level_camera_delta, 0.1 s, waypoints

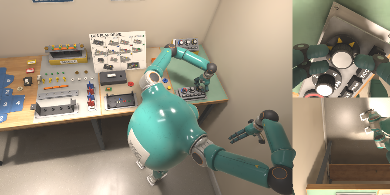R 619 972 408, 0 100 0, -97 0 -24, 126, tips 0 -75 146, 12 74 147, -12 74 147. L 504 1162 877, -1 100 4, 55 4 -84, 31, tips 0 25 129, 12 -24 131, -12 -23 130. Base. Camera 1217, 7 83 55, 100 -8 0

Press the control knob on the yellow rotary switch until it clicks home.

R500500500501501500500i500500500m500500500 L500485500499500499501t500500500i500500500m500499500 B500500501
